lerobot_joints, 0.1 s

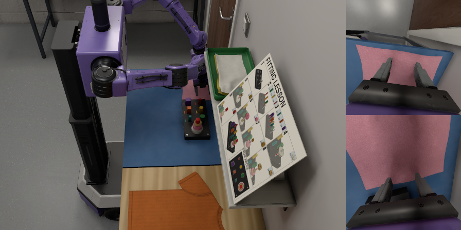R joints 84 -10 59 60 73 69 -34, 515 92 37, 15 0 -99, 99 -3 15, 60. L joints 93 51 53 95 -83 -58 -28, 521 292 38, 15 0 -99, 99 -3 15, 60. Torso joints 808. Base. Camera 270 -1231 1367, 4 66 -75, 100 -4 2
{"right_j1.pos": 84.4, "right_j2.pos": -9.9, "right_j3.pos": 58.7, "right_j4.pos": 59.7, "right_j5.pos": 73.0, "right_j6.pos": 68.7, "right_j7.pos": -34.5, "right_grip.pos": 64, "left_j1.pos": 92.6, "left_j2.pos": 51.5, "left_j3.pos": 53.4, "left_j4.pos": 94.7, "left_j5.pos": -83.4, "left_j6.pos": -58.0, "left_j7.pos": -28.2, "left_grip.pos": 63, "t1.pos": 807.5, "forward.pos": 0.0, "left.pos": 0.0, "turn_left.pos": 0.0}

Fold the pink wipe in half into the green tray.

{"right_j1.pos": 81.0, "right_j2.pos": -12.2, "right_j3.pos": 59.7, "right_j4.pos": 50.9, "right_j5.pos": 77.0, "right_j6.pos": 71.4, "right_j7.pos": -43.4, "right_grip.pos": 64, "left_j1.pos": 90.7, "left_j2.pos": 47.9, "left_j3.pos": 54.4, "left_j4.pos": 88.5, "left_j5.pos": -75.9, "left_j6.pos": -60.3, "left_j7.pos": -33.1, "left_grip.pos": 63, "t1.pos": 807.5, "forward.pos": -0.1, "left.pos": 0.0, "turn_left.pos": 0.0}
